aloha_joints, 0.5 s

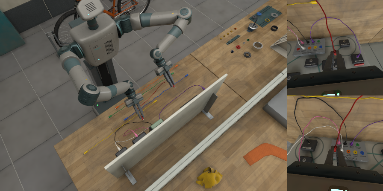R joints 105 10 -130 120 -137 76 -48, 630 -52 1022, 70 -8 -71, 11 99 -1, 12. L joints 108 52 -117 137 -139 76 -80, 605 259 1123, 70 5 -71, -7 100 0, 12. Torso joints 818. Base. Camera 1095 -351 2341, -39 28 -88, 62 79 -3
[1.882, 0.908, -2.047, 2.395, -2.421, 1.330, -1.400, 0.09, 1.836, 0.179, -2.269, 2.093, -2.394, 1.323, -0.834, 0.09, 0.818, 0.000, 0.000, 0.000]

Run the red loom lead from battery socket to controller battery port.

[1.858, 0.791, -2.039, 2.030, -2.342, 1.078, -1.605, 0.00, 1.691, 0.263, -2.243, 1.813, -2.528, 1.099, -1.100, 0.00, 0.819, 0.000, 0.000, 0.000]
